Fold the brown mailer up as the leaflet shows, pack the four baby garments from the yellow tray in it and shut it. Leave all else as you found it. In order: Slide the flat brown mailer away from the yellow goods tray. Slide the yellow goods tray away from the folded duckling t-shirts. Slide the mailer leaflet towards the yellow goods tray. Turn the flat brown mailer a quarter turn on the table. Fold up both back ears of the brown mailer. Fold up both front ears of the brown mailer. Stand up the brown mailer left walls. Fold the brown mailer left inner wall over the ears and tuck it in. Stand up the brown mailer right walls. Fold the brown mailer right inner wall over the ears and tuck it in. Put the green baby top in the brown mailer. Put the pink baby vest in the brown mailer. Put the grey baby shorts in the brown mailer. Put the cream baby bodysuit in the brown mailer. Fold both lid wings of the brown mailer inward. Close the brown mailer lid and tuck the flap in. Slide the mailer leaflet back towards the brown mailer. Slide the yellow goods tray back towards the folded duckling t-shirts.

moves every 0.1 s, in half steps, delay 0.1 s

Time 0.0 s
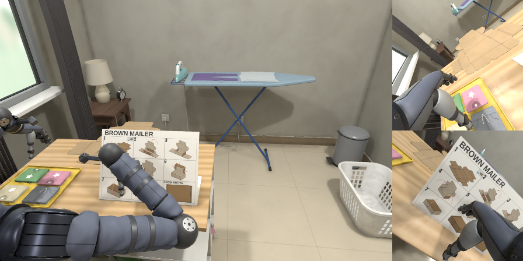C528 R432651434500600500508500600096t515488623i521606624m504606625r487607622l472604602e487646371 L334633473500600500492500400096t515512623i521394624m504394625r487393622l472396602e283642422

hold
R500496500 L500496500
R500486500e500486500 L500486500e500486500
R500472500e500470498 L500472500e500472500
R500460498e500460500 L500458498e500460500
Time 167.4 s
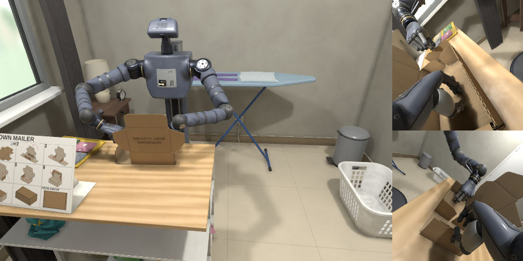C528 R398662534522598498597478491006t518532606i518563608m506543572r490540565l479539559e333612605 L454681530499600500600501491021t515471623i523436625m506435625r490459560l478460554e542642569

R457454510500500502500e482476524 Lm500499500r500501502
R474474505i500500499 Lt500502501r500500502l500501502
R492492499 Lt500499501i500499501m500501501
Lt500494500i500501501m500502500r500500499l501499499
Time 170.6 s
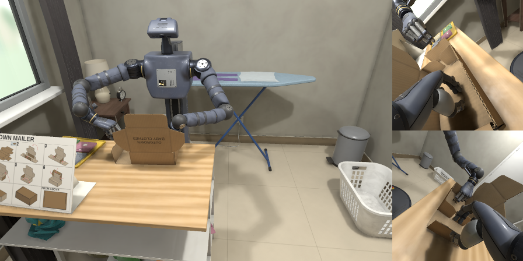C528 R393659536521598498597479491026t515527623i523568624m506568624r490541565l479539559e331611608 L454681530500600499600500491021t515471624i523436625m506434625r490459565l479461559e542642569

R501508496
R502510498
R502510498
hold
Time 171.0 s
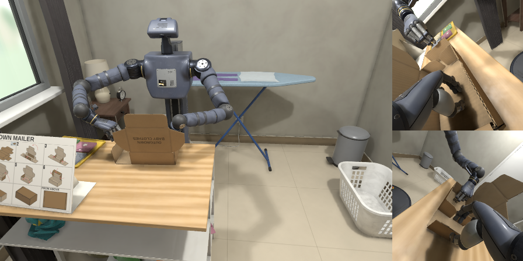C528 R393661536521598498597479491032t515523624i523570625m506571625r490540566l479539560e331611608 L454681530500600499600500491021t515471624i523436625m506433625r490459565l479461559e542642569

R501504496
hold
hold
R500504498
R500518498
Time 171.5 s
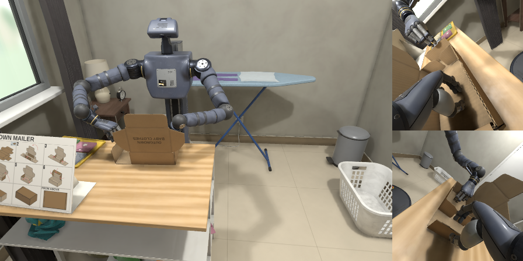C528 R393661536521598498597479491033t515523624i523571625m506571625r490540566l479539560e331611608 L454681530500600499600500491021t515471624i523436625m506433625r490459565l479461559e542642569

R499534496
R499540496 Lt500503501
R500538498
R500524498
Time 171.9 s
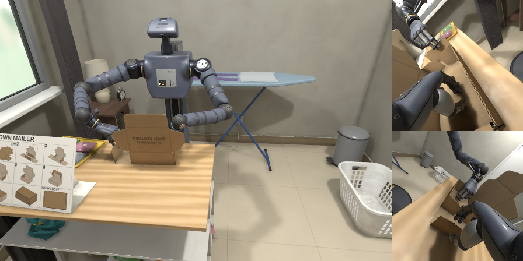C528 R393668536521598498597479491033t515523624i523571625m506571625r490540566l479539560e332614608 L454681530500600499600500491021t515471624i523436625m506433625r490459565l479461559e542642569

R499510496
hold
hold
Rt500503500i500496500m500496500
Rt500504500
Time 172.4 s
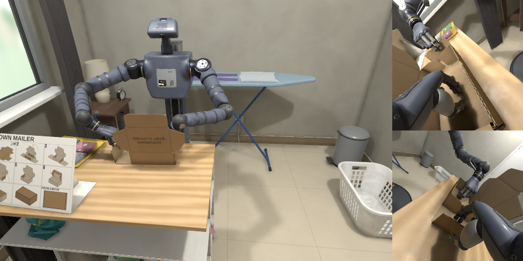C528 R393670536521598498597479491033t515523624i523570625m506571625r490540566l479539560e333615608 L454681530500600499600500491021t515471624i523436625m506433625r490459565l479461559e542642569

Ri500495500m500495500
Rt500503500i500495500m500495500
Rt500503500i500496500m500495500
Ri500495500m500495500
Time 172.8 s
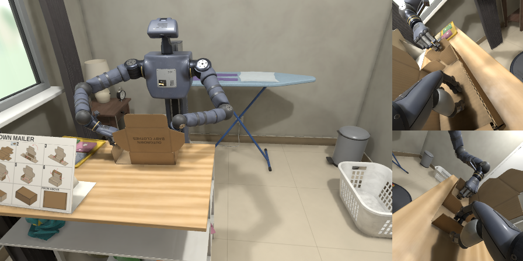C528 R393669536521598498597479491021t516528624i523563625m506563625r490540566l479539560e333615608 L454681530500600499600500491021t515471624i523436625m506433625r490459565l479461559e542642569

Rt499503500i500495500m500495500
Rt499503500i500495500m500495500
Rt500503500i500495500m500495500
Rt500503500i500495500m500495500
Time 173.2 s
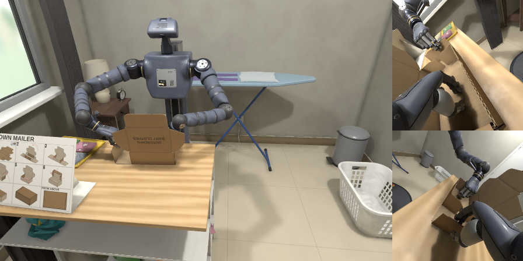C528 R393669536521598498597479491011t515531624i523558625m506557625r490540566l479539560e333615608 L454681530500600499600500491021t515471624i523436625m506433625r490459565l479461559e542642569

Rt500503500i500495500m500495500
Rt500504500i500495500m500495500
Ri500496500m500496500
Rt500504501
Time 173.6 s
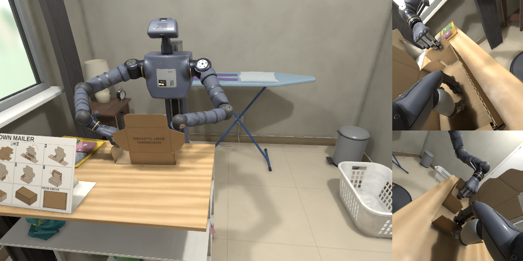C528 R393669536521598498597479491002t515535624i524552626m506552626r490540566l479539560e333615608 L454681530500600499600500491021t515471624i523436625m506433625r490459565l479461559e542642569

Rt500500501
Rt500505498i499497498m500497498l500500499
Rt501510496i499494498m500495497r500500497l500500497
R497502496t502514494i498493497m499494496l501500497
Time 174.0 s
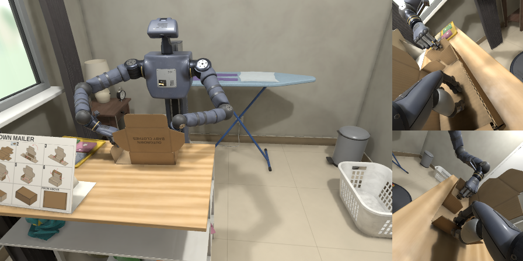C528 R393669536521598498597479491000t515536624i523550625m506550625r490540565l478539559e333615608 L454681530500600499600500491021t515471624i523436625m506433625r490459565l479461559e542642569

Rr500500497
R504492497501500508500t501514495m499493497r500500497l501501497
R515480495503500516500e501474486
R523474494501500518500r500500497e504468479
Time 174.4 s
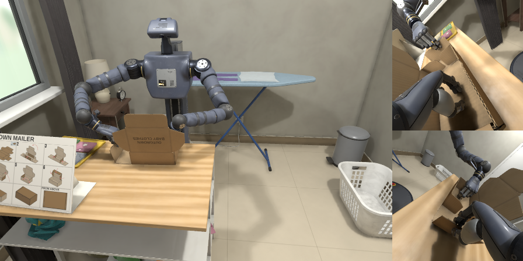C528 R394667536515599499598485491000t515536624i523550625m506550625r490540561l479540555e333613606 L454681530500600499600500491022t515471624i523436625m506433625r490459565l479461559e542642569

R527474493501500518500m500494497r500500497l500500498
R533474494502500522500
R539476493503500526500r500501497l500500498
R543476492503500528500
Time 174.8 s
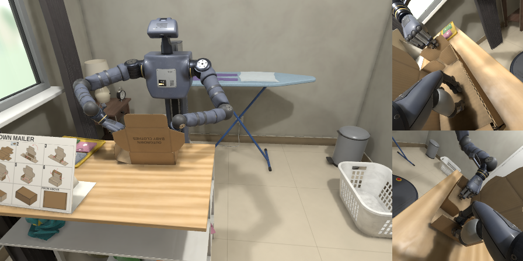C528 R400662535501600500600499491000t515536624i523550625m507550625r490540558l479540553e334608602 L454681530500600499600500491022t515471624i523436625m506433625r490459565l479461559e542642569

R543478492503500528500
R545482492503500526500r499501499l500501499
R547488491503500526500
R547492491503500528500e548470449
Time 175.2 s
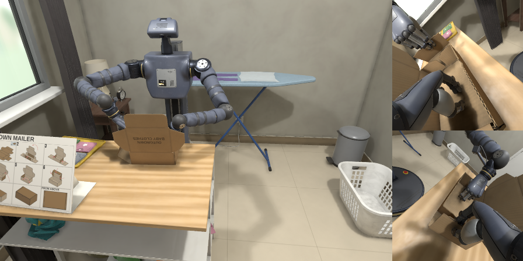C528 R410658535478597502597522491000t515537624i523550625m507550625r490542556l478541551e343601590 L454681530500600499600500491022t515471624i523436625m506433625r490459565l479461559e542642569

R549494491503500528500r500502499l500501499e553466448
R549500491503500526500 Le503504504
R549506491503500526500
R551510491503500526500
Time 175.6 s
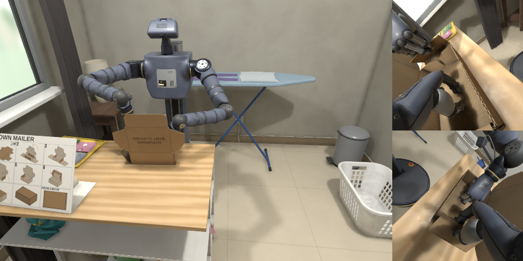C528 R419657534458591504590543492000t515536624i523551625m507550625r490543556l478542550e356594578 L454681530500600499600500491022t515471624i523436625m506433625r490459565l479461559e542642568

R541510492502500522500
R495502497500498500500
R445498502499498474500
R418502505499500462500
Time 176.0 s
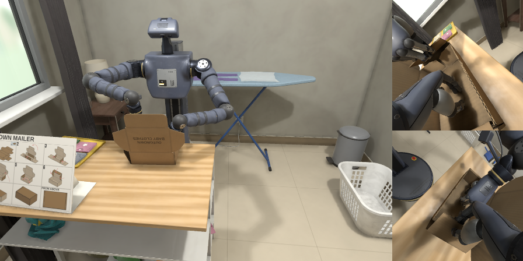C528 R421656533453588504588548492000t515536624i523551625m507550625r490544556l478542550e361593575 L454681530499600500600501491021t516470623i523435625m506433625r490459565l479461559e542642569

R418508505497500462500
R451508501498500476500
hold
R501502496
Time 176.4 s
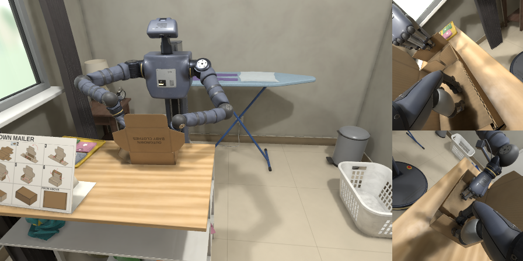C528 R409657535473596502596527491000t515537624i523550625m507550625r490543556l478542550e344599589 L454681530500600499600500491022t515471624i523436625m506433625r490459565l479461559e542642569

hold
hold
hold
R499504496t500507498i500497499m499496498
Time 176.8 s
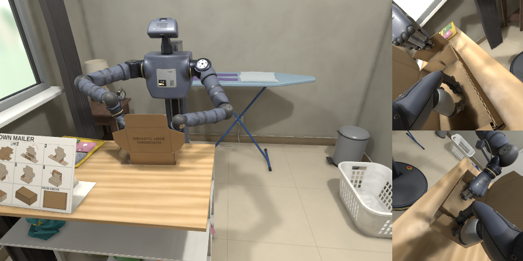C528 R409657535473596502596527491000t515537624i523550625m507550625r490543556l478542550e344599588 L454681530500600499600500491022t515471624i523436625m506433625r490459565l479461559e542642569

Rt500501500i500499500m500499500
Rt500499500i500502500m500502500
Rt500498500i500504500m500503500
Rt500497500m500504500
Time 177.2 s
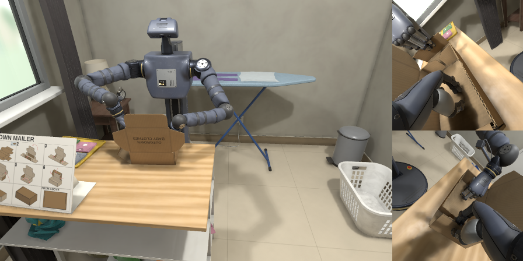C528 R409658535473596502596527491002t515535624i523551625m507552626r490543556l478542550e344599589 L454681530500600499600500491022t515471624i523436625m506433625r490459565l479461559e542642569

Rt500492500i500512501m500511500r500499502l500499501
Rt500484500i500520501m500516499r500496504l501498505
Rt500486500i500516500m500517500r500499505l500499504
Ri500509499r500499503l501498504
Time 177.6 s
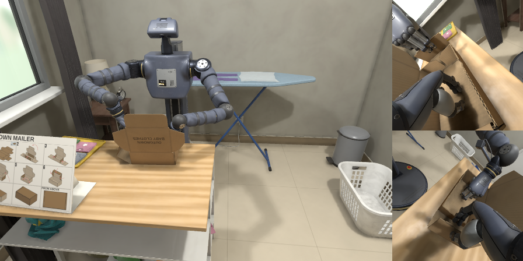C528 R409658535473596502596527491033t515521624i523570626m507568625r490541559l478540554e344599589 L454681530500600499600500491022t515471624i523436625m506433625r490459565l479461559e542642569

Rt500499500r500501504l501499504
Rt500502500i500501500l501499504
Rr500501503
R495484497501500496500r500500502l500500502
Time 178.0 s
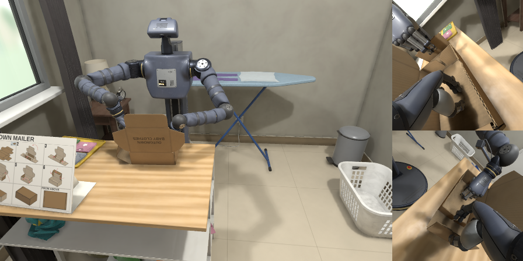C528 R409658535473596502596527491038t515520624i524572625m507573626r490542563l479539558e344599589 L454681530500600499600500491022t515471624i523436625m506433625r490459565l479461559e542642569

R487454498500500488500
R469446499498500478500r500499501
R449466501499500470500r500499501
R435486502497500464500e453516564
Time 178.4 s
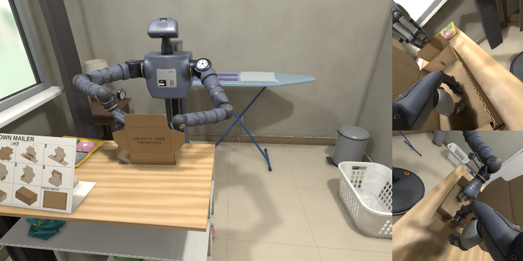C528 R403648535488599501599512491037t515521624i524573626m507573626r490541565l478539560e338599596 L454681530500600499600500491022t515471623i523436625m506433625r490459565l479461559e542642569

R429496503497500462500
R431500502497500464500
R435502502499500464500
R440506503499500464500
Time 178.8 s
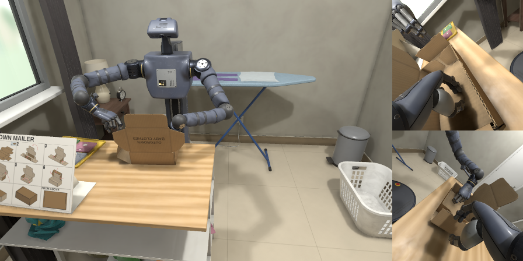C528 R389647536516599499598484491037t515521624i524572626m507573626r490541566l478539560e330605608 L454681530500600499600500491022t515471624i523436625m506433625r490459565l479461559e542642569

R445514502497500464500
R455524500497500464500
R465536500497500464500
R477546498497500464500
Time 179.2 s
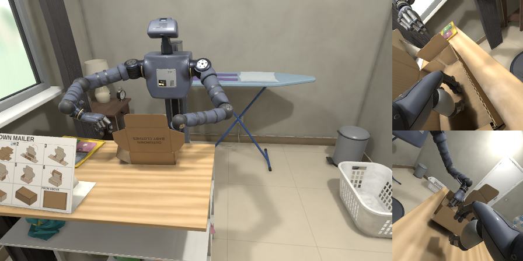C528 R380651537543590496590457492037t515521624i524572626m507573626r490541566l478539560e328612614 L454681530500600499600500491022t515471624i523436625m506433625r490459565l479461559e542642569

R491554498497500464500
R513560496497500464500e523566494
R539562493497500464500e535582490
R548556493498500468500e541580490
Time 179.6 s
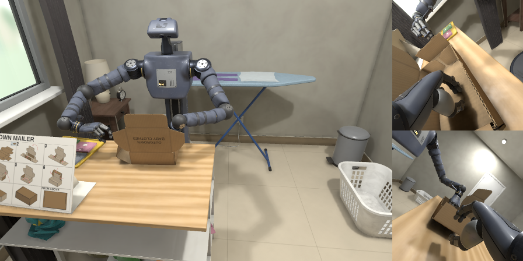C528 R382661537563577494577436493037t515521624i524572626m507573626r490541566l478539560e331621613 L454681530500600499600500491022t515471624i523436625m506433625r490459565l479461559e542642568

R540546495498500478500e537564493
R530540495499500484500e533552494
R528538495499500484500e533548492
R535530494499500484500e535546494
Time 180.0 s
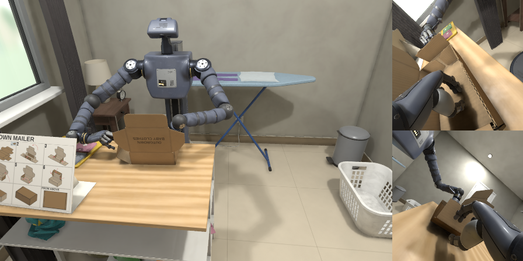C528 R392671536577563493563423494037t515521624i524572626m507573626r490541566l478539560e341638611 L454681530500600499600500491022t515471624i523436625m506433625r490459565l479461559e542642568

R550518493499500486500e538546497
R552504493500500490500e533540502
R544488494e521528506
R533476494e507514507
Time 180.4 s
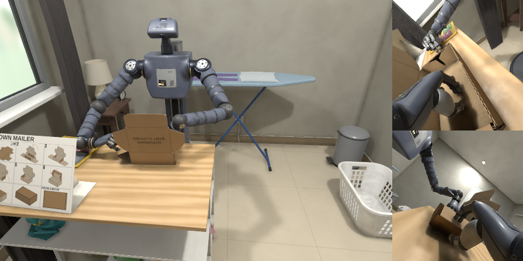C528 R402671535582557493557418495037t515521624i524572626m507573625r490541566l478539560e348647612 L454681530500600499600500491022t515471624i523436625m506433625r490459565l479461559e542642568

R527470493
R527472493501500506500m499500500
R533476494501500518500
R533482494502500524500
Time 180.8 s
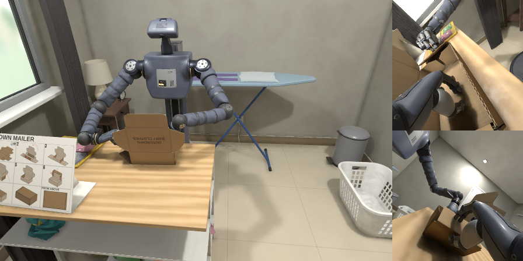C528 R407666535580560493560420494038t515520624i524572626m506573626r490541566l478539560e348647612 L454681530500600499600500491022t515471624i523436625m506433625r490459565l479461559e542642568

R530490495502500522500t500502500
R527496493502500520500m501500500
R527496493502500520500
R530500495502500524500
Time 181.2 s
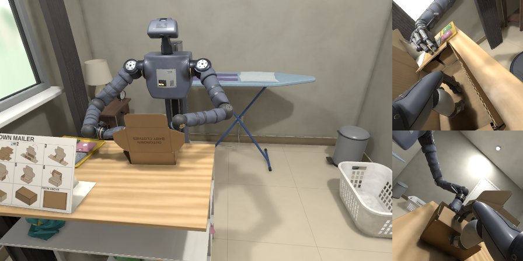C528 R413664534568573494573432494038t515520624i524572626m506573626r490541566l478539560e345643611 L454681530500600499600500491022t515471624i523436625m506433625r490459565l479461559e542642568

R535508494503500528500t499503500
R531514494503500530500m500499500
R519516494503500528500e494474481
R509516496503502526500
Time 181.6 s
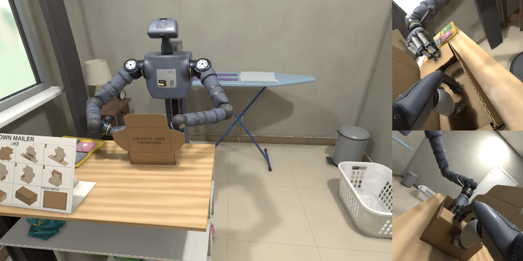C528 R419665534551586496586449493037t514521624i524573626m507573626r490541566l478539560e344639607 L454681530500600499600500491022t515471624i523436625m506433625r490459565l479461559e542642568

R508518497503500526500
R508518497503500528500
R508516497503500528500t501501500m499499499
R508516497503500528500
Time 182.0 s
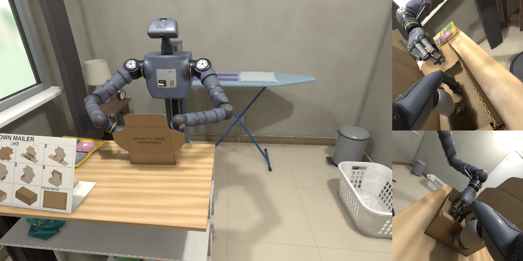C528 R420669534530595498595470491036t514522624i524573626m506572625r490541566l478539560e344632602 L454681530500600499600500491022t515471624i523436625m506433625r490459565l479461559e542642568

R507516495503500526500
R505514495502500520500t501500500
hold
Rr500500501
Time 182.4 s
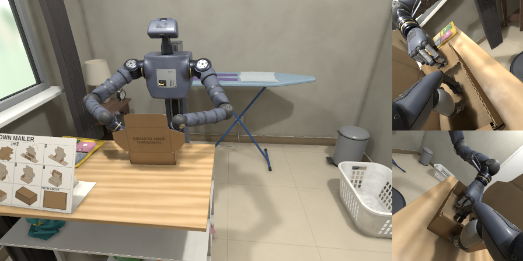C528 R421672533516599499598484491037t515521624i524573626m506572625r490541565l478539560e345630598 L454681530500600499600500491022t515471624i523436625m506433625r490459565l479461559e542642568

R500502498500500500500t500501500m500501500
Rm501501501
hold
Rt500502500i501500499
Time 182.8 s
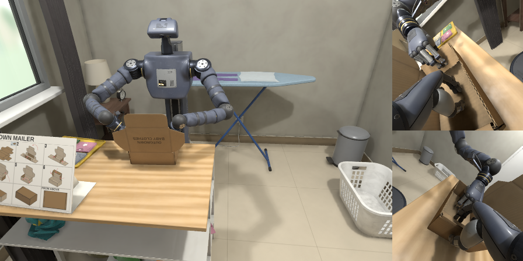C528 R421672534516599498598484491038t515520625i524573626m506573625r490541566l478539560e345630598 L454681530500600499600500491022t515471624i523436625m506433625r490459565l479461559e542642568

R497504496502500498500t500501500i500499500m500495500
R495504497501500492500
R493504497499500486500t500507499i499498500m500497499
R491506498499500484500t501520496i499492499m499493497r500500497l500501498
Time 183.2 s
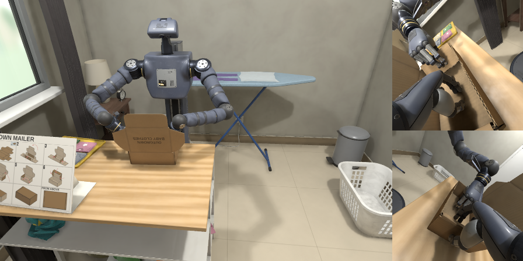C528 R420671534522598498597478491037t515520625i524572625m507571626r490541566l478539560e345631600 L454681530500600499600500491022t515471623i523436625m506433625r490459565l479461559e542642568

R489506498499500486500t503531491i499487497m499487495l501500497
R487508498499500486500t503534488i499486496m499486494r500500497l501501497
R485510497499502484500t504535487i499487496m500487495r500500497l501501497
R485510497501502484500t503535488r500500498
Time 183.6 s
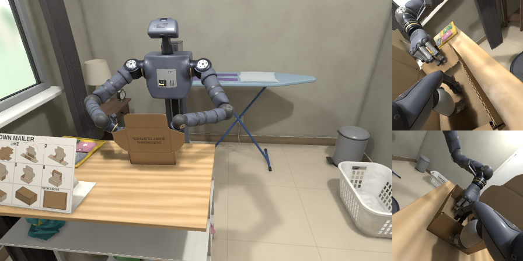C528 R420671534530595497595470493026t515524624i523565624m506565623r490544564l479540557e344633602 L454681530499600499600501491021t515470623i523435625m506433625r490459565l479461559e542642569

R489510498501502484500i499492498m500493499r500501498l500500498
R493510497501502484500i499489497m499490497r500501498l500500498e498510513
R493510497503502483500i498486496m499487496r500501498l500500498
R491510498503500483500m499485495r500500498l500501498
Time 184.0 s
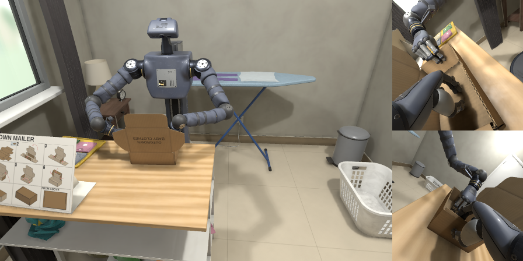C528 R417672534542591496591458492015t515534623i523564625m506564624r490546561l479540554e344636605 L454681530500600499600500491022t515471624i523436625m506433625r490459565l479461559e542642569

R491508498502500487500i498485495m500485494l500501498
hold
R495508497
hold
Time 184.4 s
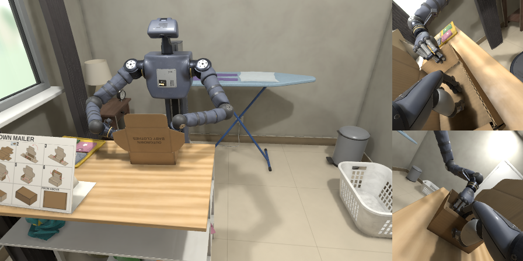C528 R417672534546589496588454493014t515535622i523564625m507564625r490546560l479541552e344637606 L454681530499600499600500491022t515471623i523435625m506433625r490459565l479461559e542642569

R496514499
R498526498
R498538498t502523491i498484494m499484493r500499499l500501499
R498550498504500501500t503525489i498486495m499486493
R498554498506500509500
